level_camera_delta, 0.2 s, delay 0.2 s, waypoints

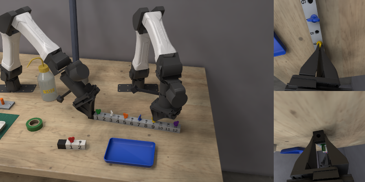R -186 690 834, 60 79 -14, 22 0 98, 25. L 79 666 778, 0 100 -1, 57 0 82, 2. Camera 710, 1 57 82, 100 -1 0

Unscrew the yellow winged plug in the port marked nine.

R499500499501500501490 L500500501500392500498
